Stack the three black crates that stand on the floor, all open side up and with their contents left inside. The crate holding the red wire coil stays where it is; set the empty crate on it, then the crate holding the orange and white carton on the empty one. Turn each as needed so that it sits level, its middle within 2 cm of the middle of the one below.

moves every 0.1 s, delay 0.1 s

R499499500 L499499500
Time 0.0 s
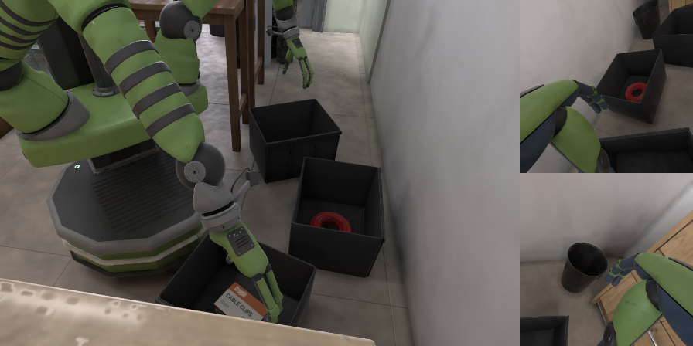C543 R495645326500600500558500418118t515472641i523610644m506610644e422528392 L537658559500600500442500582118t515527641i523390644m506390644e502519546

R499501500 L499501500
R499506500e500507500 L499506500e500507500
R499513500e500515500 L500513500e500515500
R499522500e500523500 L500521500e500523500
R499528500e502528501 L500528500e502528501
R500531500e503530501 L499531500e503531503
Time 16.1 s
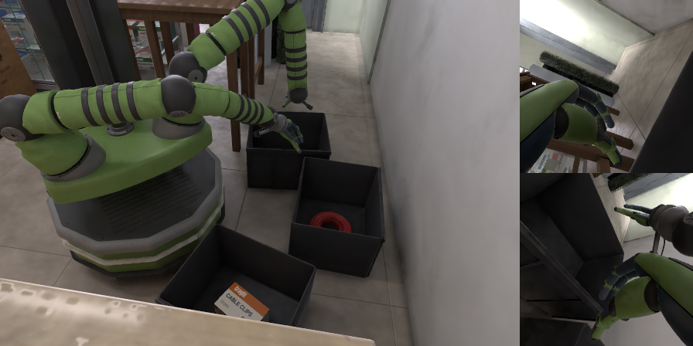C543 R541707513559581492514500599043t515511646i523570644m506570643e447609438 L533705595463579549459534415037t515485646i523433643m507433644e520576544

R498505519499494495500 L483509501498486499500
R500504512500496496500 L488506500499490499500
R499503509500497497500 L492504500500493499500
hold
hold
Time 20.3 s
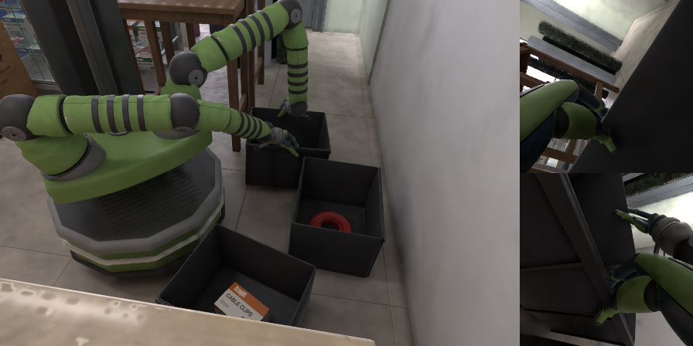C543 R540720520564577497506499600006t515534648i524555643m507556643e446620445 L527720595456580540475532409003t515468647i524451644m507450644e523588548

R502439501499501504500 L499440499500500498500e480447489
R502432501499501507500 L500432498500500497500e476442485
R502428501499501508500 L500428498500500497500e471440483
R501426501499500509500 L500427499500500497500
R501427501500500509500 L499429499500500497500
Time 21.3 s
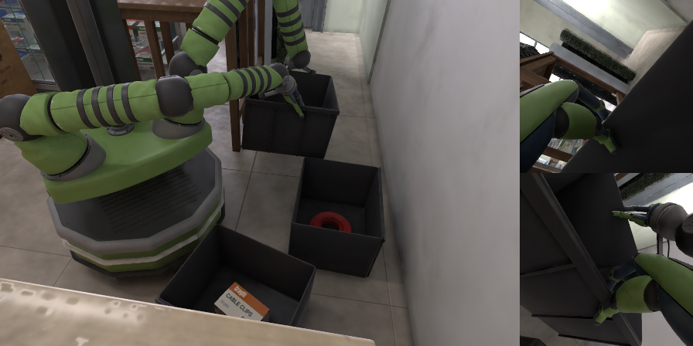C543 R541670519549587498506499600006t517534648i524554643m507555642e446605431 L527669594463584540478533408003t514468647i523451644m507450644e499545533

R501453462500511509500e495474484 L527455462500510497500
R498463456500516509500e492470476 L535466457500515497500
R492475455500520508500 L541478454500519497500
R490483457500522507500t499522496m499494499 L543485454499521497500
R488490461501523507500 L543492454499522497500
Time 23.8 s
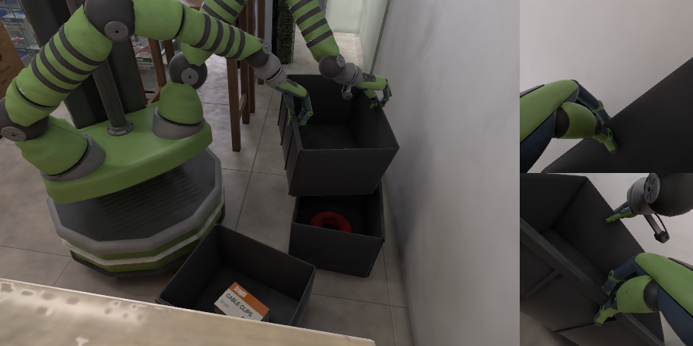C543 R527651469502599488600499504006t515534647i524554643m506555644e425556429 L600650491536588530407535508002t514468646i522451644m507450644e501541517

R512500485498517501500 L517500441501517499500
R512501484498514501500 L515501447501514499500m498512493
R511503483498511502500 L513503454501511499500
R511505482 L510506464501507499500
R509507482499504501500 L508507472
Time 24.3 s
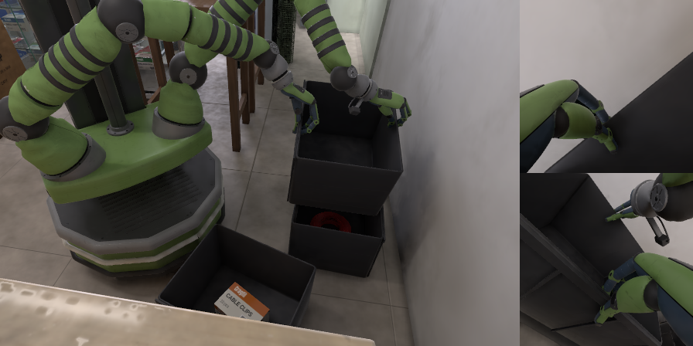C543 R532653463498599484598499481006t514534647i524554643m506556644e428561435 L608652467542587524411535530003t514468646i522451644m506450644e511548514

R506507485 L505508482
R503505491 L503507490t505475497m500511494
R501503497501500501500 L501503496
L500500499
hold
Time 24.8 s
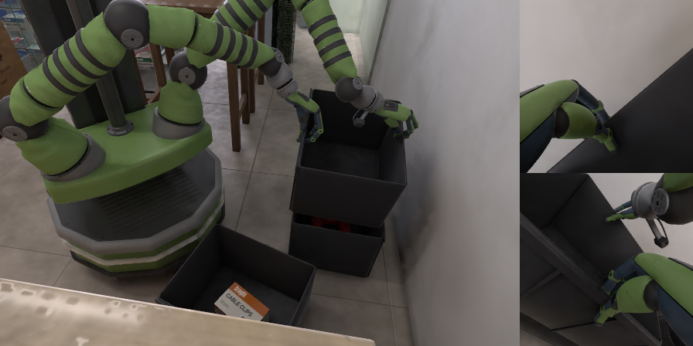C543 R534657457497598482597498477006t514534647i524554643m506556644e430563434 L611656459543587523412535533003t514468646i522451644m506450644e516553511

hold
hold
R499499500499500501500t501521497i496483492m500493497 L498498500498500499500
R499501501497500501500 L498500501496500499500
R499505502495500501500 L498503501494500499500
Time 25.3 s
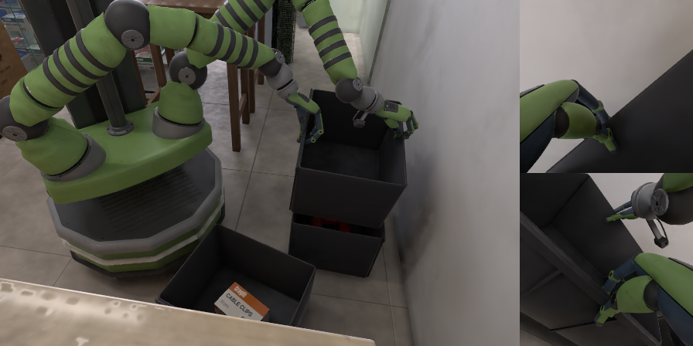C543 R534657457498598481597498478005t514535647i523554643m506556644e430564435 L611657459544587522412535533003t514468646i522451644m506450644e517553511

R499506502494500500500 L498504501492500499500
R499506502493500500500 L497505501492500499500
R498506502493501500500 L497505502492500499500e504509513
R498508502495501501500 L497507501494501499500e506511511
R499510500497501501500 L498509501e508512508
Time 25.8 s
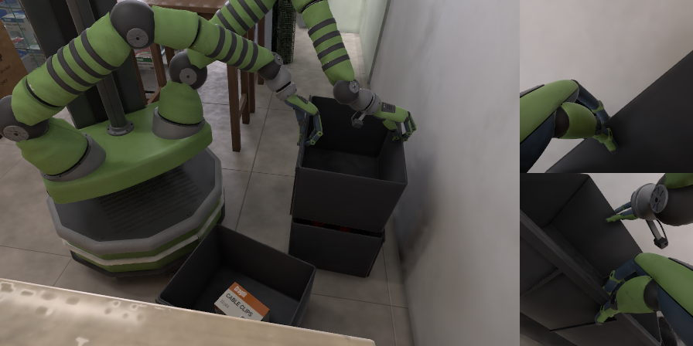C543 R534660457498596472597495478004t514535648i522554643m506555644e431566440 L611660459544589514413539529003t514468646i522451644m506450644e518555514

R500510500 L499509500498500499500e508511503
R500509500 L499508499e507509501
R499507500 L499506500e506508501
R499504500 L498503500e504505500
Le502503500
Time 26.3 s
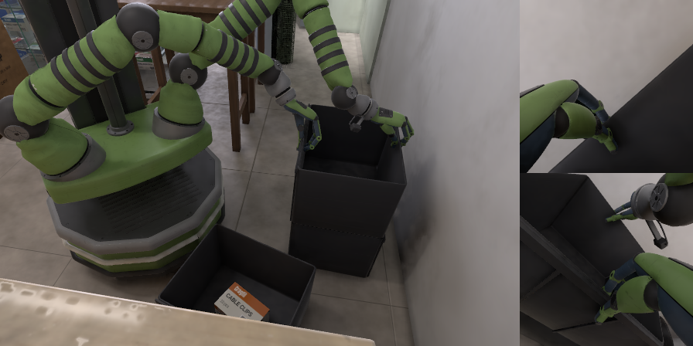C543 R534665457498595469597495478005t515535648i522555643m506556644e432568443 L611665459544589511413540528003t514468646i522451644m506450644e520559516

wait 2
R499500500t500510498i499491496m500496498 L499501500t502487500i499509496m500506497
Rt500499500i500499500m500499500 Lt501500500i500501500m500501500
R499499500i500501500m500501500 L499500501t500501500i500499500m500499500
R499498500t500500501i500501500m500502500 L499499501t500501500i500498500m500498500
Rt500500501i500502500m500502500 Lt500501500i499498499m500498499
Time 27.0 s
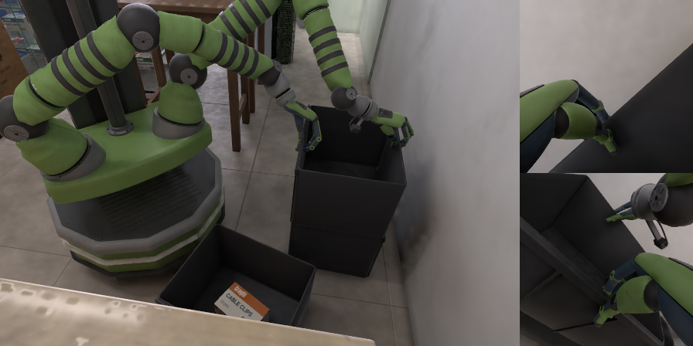C543 R534665457498595469597495478009t515532648i522556644m506556644e432569443 L611665459545589511413541528006t514470646i522449645m506449645e521559516

R499496500i500500499 L499496500t500499500i500501499m500500499
R499492500t500491500i500506500m500506500 L499492500t501505501i500495500m500495500
R499485500t500483499i500512500m500511500 L499485500t501513501i501489500m500490500
R499477500t500482498i500513500m500511499e497493493 L499477500t501519500i501483500m500486500
R499469499500499500500t500488498i501507500m500507500 L499468500t500514499i501486499m500487499
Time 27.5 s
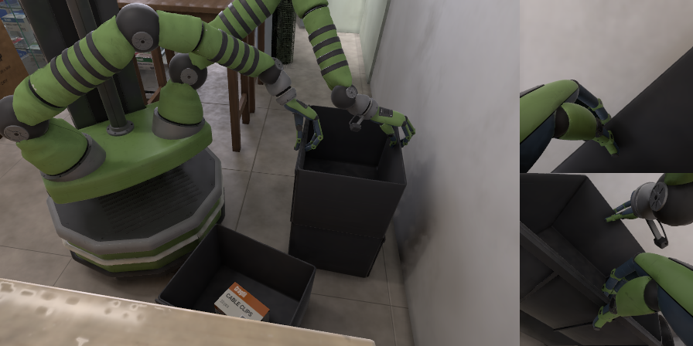C543 R534664457497595470597496477023t515525648i522563644m506564644e432568442 L611663459545589511413540528017t515475647i522443644m506443644e520558516

R497459495501496500500t500494499 L496456498499496502500
R493452489503492500500 L491445495498492503500m500496500
R487453480504488500500 L483439489496487504500
R482460470505486500500 L475440485496485505500
R478470460506485500500 L466445480496484505500
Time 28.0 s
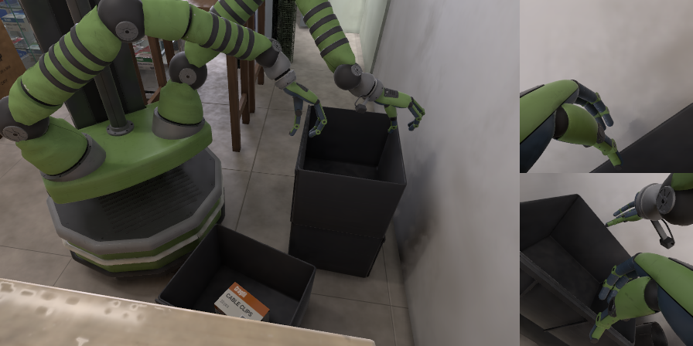C543 R532646453500596473599496487043t515512647i523570644m506570644e424555430 L607643457541591512409538518043t515488646i523429643m506430644e506543511

R475478453506484500500 L460450477496484505500e472478491
R472486448506484501500 L455456474495484505500
R470492444506484501500 L452461474495483505500
R469498441506485501500 L450467473495483505500
R468502440506485501500 L449472472495483505500
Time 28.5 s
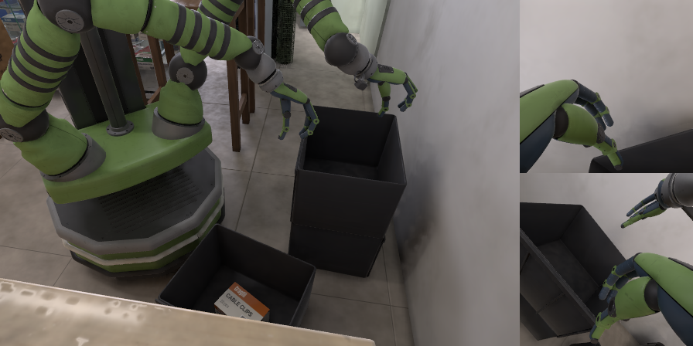C543 R522638435505598480600497508043t515512647i523570644m506570644e412546410 L591625448532594514406532496043t515488646i523429643m506430644e496536508

R468507440506485502500e469509424 L449478472495484505500
R468510440506485503500 L449483472495485504500
R469513440506485503500 L449488472495485504500
R469516441505485503500 L450492472495485503500
R470519442505486503500 L450496473494485503500
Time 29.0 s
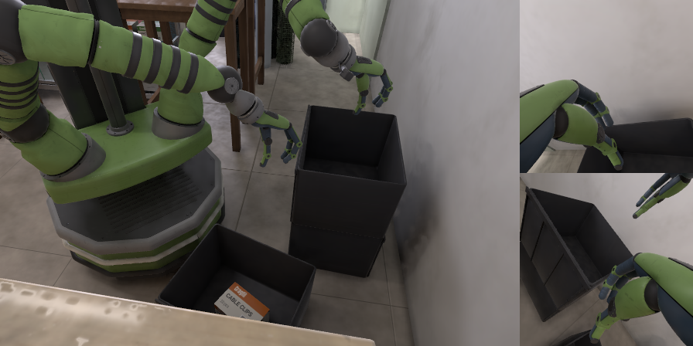C543 R507642408506599491595497532043t515512647i523570644m506570644e395552373 L566615436522597512408524469043t515488646i523429643m506430644e493533503

R470521442505486503500 L451501473494486503500
R471523443505486503500 L451506474494486502500e516509483
R471525444505486503500 L452510473495486502500
R472527445505486503500 L453515474495486502500
R472529446504487503500e475557458 L454520475495487502500
